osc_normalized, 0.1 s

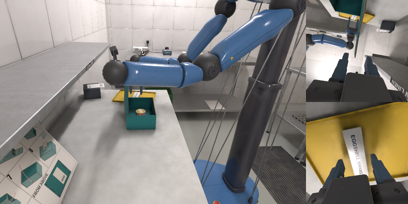R 578 -338 894, -1 0 -100, 96 -30 -1, 64. L 668 105 1147, -9 -93 -36, 100 -10 0, 40. Base. Camera 666 855 1387, -16 -89 -43, -99 16 3

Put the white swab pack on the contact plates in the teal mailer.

[0.005, 0.001, -0.042, 0.000, 0.000, 0.000, -0.36, 0.000, 0.000, 0.000, 0.000, 0.000, 0.000, 0.15, 0.000, 0.000, 0.000]
